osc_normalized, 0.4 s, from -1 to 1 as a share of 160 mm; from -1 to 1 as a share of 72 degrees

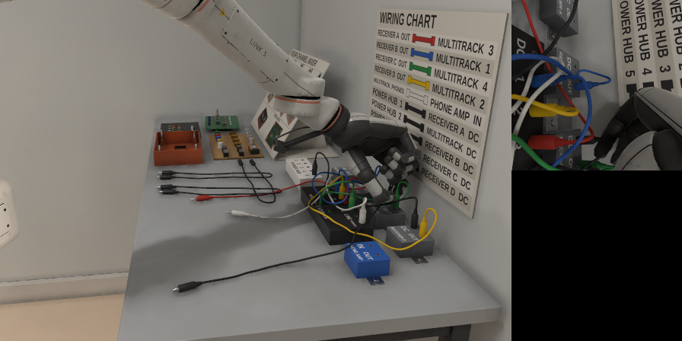R 662 628 58, 57 -28 -77, 48 88 3, 4, tips 24 48 154, 26 86 156, 9 62 107, -14 57 94, -30 56 84. Base. Camera 570 -259 422, -20 92 -34, 98 21 0

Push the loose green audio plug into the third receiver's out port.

[0.000, -0.002, 0.001, 0.000, 0.000, 0.000, 1.00, -0.001, 0.033, -0.002, 0.001, -0.028, 0.000, 0.000, 0.000, 0.000, 0.000, 0.000, 0.000, 0.000, 0.000, 0.000, 0.000, 0.000, 0.000]
